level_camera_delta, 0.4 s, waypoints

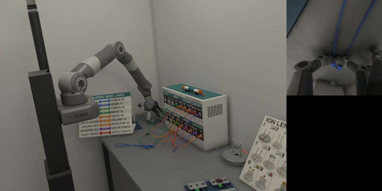R 16 682 1872, 18 98 -3, 52 -7 85, 0, tips 0 -12 157, 30 114 165, 0 10 160, -30 115 165. Base. Camera 689, -3 25 97, 99 11 0

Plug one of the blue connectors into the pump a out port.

R502455478496486504500t500502499i500498501m500495497r500497502 B500500500
